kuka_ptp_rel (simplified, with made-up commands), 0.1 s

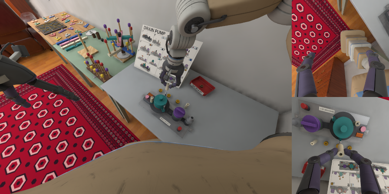R joints 114 17 -113 102 -71 19 123, 369 -193 173, 0 0 -100, 65 76 0, 10, tips 0 -13 145, 0 14 146. L joints 151 40 -122 131 -67 41 -93, 265 241 307, 0 0 -100, 0 -100 0, 126, tips 0 75 146, 0 -74 147. Torso joints 569. Base. Camera 68 -40 567, 53 -6 -84, -15 -99 -2

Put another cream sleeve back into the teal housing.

R: PTP_REL {A1 -0.33, A2 0.03, A3 -0.10, A4 0.03, A5 0.13, A6 -0.36, A7 0.01}
R: GRIP(0.0)
